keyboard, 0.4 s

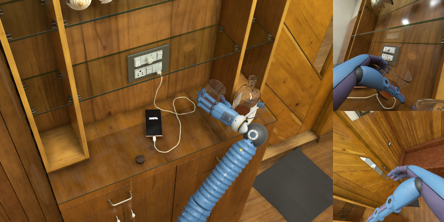R 766 776 763, -59 30 75, 81 27 52, 116, tips 15 -27 139, 23 111 142, 6 111 142, -11 111 137. L 218 1185 1086, -28 26 92, 88 46 13, 79, tips 14 8 143, 22 -86 143, 6 -86 143, -11 -84 138. Camera 1331, 3 76 64, 100 -3 0

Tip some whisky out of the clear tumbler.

L> a5 f31 w13 i2 e2 l9 x15
